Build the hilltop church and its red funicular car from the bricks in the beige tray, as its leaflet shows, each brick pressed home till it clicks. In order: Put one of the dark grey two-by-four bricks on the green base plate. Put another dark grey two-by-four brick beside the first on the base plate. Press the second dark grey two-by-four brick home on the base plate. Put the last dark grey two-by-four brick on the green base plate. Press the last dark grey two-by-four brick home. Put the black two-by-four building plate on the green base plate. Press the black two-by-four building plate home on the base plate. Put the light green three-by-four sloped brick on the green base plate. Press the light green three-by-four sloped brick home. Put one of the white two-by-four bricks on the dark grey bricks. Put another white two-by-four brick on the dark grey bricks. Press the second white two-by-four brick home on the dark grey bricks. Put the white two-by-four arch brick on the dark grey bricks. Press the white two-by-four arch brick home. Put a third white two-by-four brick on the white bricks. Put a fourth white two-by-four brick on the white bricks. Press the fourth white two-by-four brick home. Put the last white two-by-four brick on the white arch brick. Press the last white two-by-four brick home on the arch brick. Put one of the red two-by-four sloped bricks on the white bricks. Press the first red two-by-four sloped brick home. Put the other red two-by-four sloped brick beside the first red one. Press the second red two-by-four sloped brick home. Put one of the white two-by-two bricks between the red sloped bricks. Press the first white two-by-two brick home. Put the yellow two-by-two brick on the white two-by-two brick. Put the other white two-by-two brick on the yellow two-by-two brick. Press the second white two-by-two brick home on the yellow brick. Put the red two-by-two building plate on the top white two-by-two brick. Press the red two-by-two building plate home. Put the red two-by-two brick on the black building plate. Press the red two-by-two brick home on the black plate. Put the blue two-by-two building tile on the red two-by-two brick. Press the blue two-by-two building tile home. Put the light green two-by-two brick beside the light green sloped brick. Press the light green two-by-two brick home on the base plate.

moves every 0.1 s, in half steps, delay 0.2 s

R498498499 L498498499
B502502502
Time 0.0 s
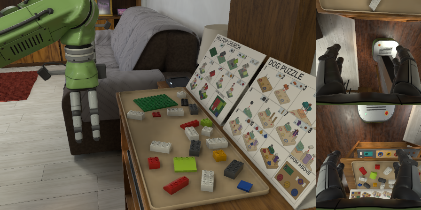C524 R456580405500600500477500597126t518426647i518574647m482574647r482426647e392534365 L436572508500600500523500403126t518574647i518426647m482426647r482574647e375532466

R498500499 B507509507
B513518513
B520526520
B525534526
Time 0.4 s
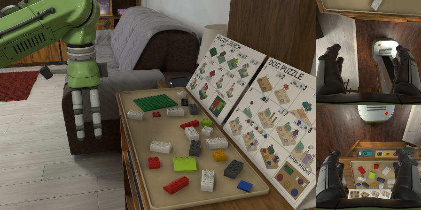C524 R457580409500600501475499597126t518426647i518574647m482574647r482426647e394534370 L435571512500600501525501403126t518574647i518426647m482426647r482574647e376532471

B530541530
B534546534
B536550538
B538552540
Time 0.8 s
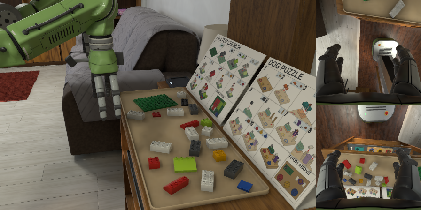C524 R465580440500600500466500594126t518426647i518574647m482574647r482426647e406534394 L434571540500600500534500406126t518574647i518426647m482426647r482574647e378532492

B538553540
B538552539
B536551538
B534547535
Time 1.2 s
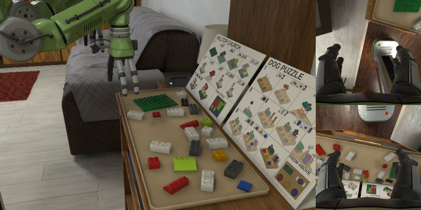C524 R471580479500600500455500589126t518426647i518574647m482574647r482426647e417534426 L427572575500600500545500411126t518574647i518426647m482426647r482574647e378532520

B530541531
B526535527
B521528521
B515519515
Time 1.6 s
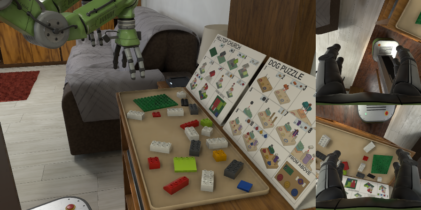C524 R471580512500600499447500585126t518426647i518574647m482574647r482426647e424534453 L419572603500600500554500416126t518574647i518426647m482426647r482574647e375532543

B508510508
hold
hold
hold
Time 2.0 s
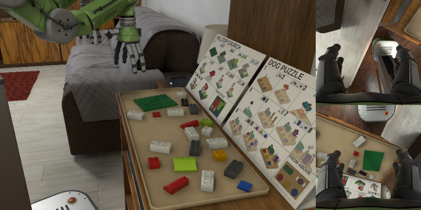C524 R471580521500600500444500583126t518426647i518574647m482574647r482426647e425534461 L416572611500600500556500417126t518574647i518426647m482426647r482574647e374532550

hold
hold
hold
hold
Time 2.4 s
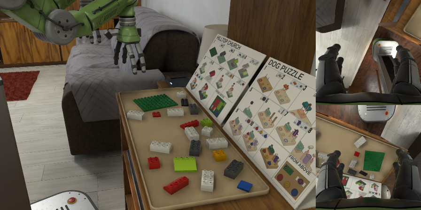C524 R471580521500600500444500583126t518426647i518574647m482574647r482426647e425534461 L416571610500600500556500417126t518574647i518426647m482426647r482574647e374532550

hold
hold
L499498496
R499508498e501510502 L499508498e501510502
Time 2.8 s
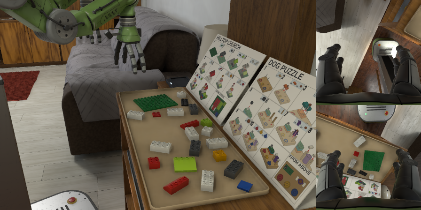C524 R471580521500600500444500583126t518426647i518574647m482574647r482426647e425534461 L416571610500600500556500417126t518574647i518426647m482426647r482574647e374532550

R500524500e501526502 L500524500e501524502
R500538500e500538500 L500538500e500538500
R500544500e500544500 L499544498e500544500
R499544498e500544500 L499542498e500544500
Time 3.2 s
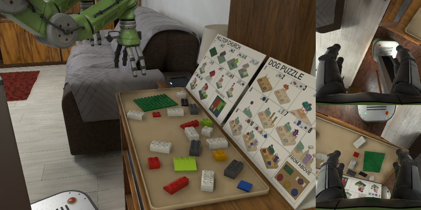C524 R471585521500600500444500583126t518426647i518574647m482574647r482426647e425539461 L416577611500600500556500417126t518574647i518426647m482426647r482574647e374537550

R498534497e500536500 L499532498e500536500
R498516497e500520500 L498516497e500520500
hold
hold
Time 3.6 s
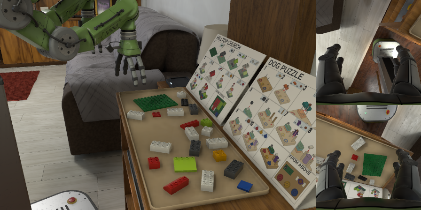C524 R471592521500600500444500583126t518426647i518574647m482574647r482426647e425546461 L416584610500600500556500417126t518574647i518426647m482426647r482574647e374545550

hold
hold
E496500
E478502
E448506
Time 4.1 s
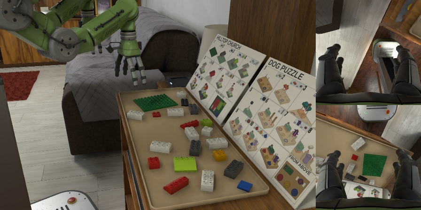C524 R471592521500600500444500583126t518426647i518574647m482574647r482426647e425546461 L416584610500600500556500417126t518574647i518426647m482426647r482574647e374545550

E414509
E386512
E370514
E367514
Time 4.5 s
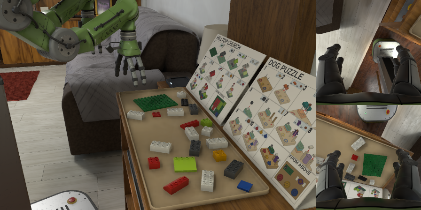C524 R471592521500600500444500583126t518426647i518574647m482574647r482426647e425546461 L416584610500600500556500417126t518574647i518426647m482426647r482574647e374545550

E380513
E406510
E442506
hold
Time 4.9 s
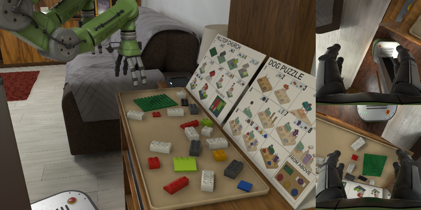C524 R471592521500600500444500583126t518426647i518574647m482574647r482426647e425546461 L416584610500600500556500417126t518574647i518426647m482426647r482574647e374545550

hold
hold
hold
hold
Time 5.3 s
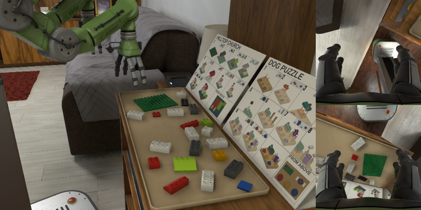C524 R471592521500600500444500583126t518426647i518574647m482574647r482426647e425546461 L416584610500600500556500417126t518574647i518426647m482426647r482574647e374545550

hold
Rt500502500i500498500m500498500r500502500
Rt500508500i500492500m500492500r500508500
R498500498t500512500i500488500m500488500r500512500
Rt500510500i500489500m500489500r500511500
Rt500508500i500489500m500489500r500511500
Rt500506500i500489500m500489500r500511500
Rt500505500i500489500m500489500r500511500
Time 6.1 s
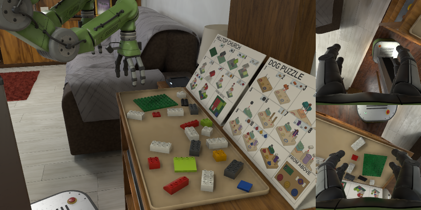C524 R471592521500600500444500583105t518439647i518560647m482560647r482440647e425546461 L416584610500600500556500417126t518574647i518426647m482426647r482574647e374545550

Rt500506500i500489500m500489500r500511500
Rt500507500i500489500m500489500r500511500
Rt500508500i500489500m500489500r500511500
Rt500509500i500489500m500489500r500511500
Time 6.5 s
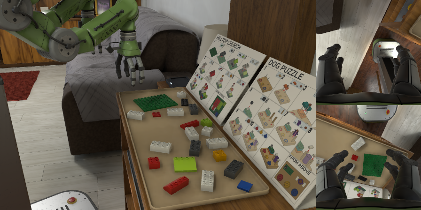C524 R471592521500600500444500583084t518447647i518547647m482547647r482453647e425546461 L416584610500600500556500417126t518574647i518426647m482426647r482574647e374545550

Rt500509500i500489500m500489500r500511500
Rt500509500i500495500m500495500r500505500
Rt500510500i500496500m500496500r500504500
Rt500501499i500496499m500496499r500504499
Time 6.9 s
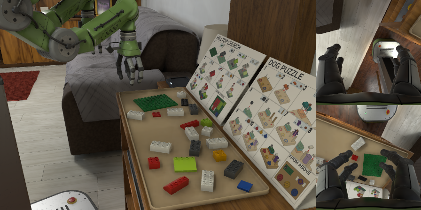C524 R471592521500600500444500583059t518458647i518534647m482534647r482466647e425546461 L416584610500600500556500417126t518574647i518426647m482426647r482574647e374545550

Rt500509498i500483496m500483496r500517496
Rt500505500i500499500m500499500r500501500
hold
hold
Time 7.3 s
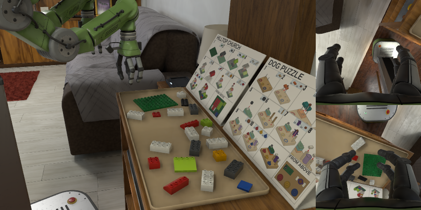C524 R471592521500600500444500583038t518469646i518523645m482523645r482477645e425546461 L416584610500600500556500417126t518574647i518426647m482426647r482574647e374545550

R500502498
R500504498
R498504500
R498506500
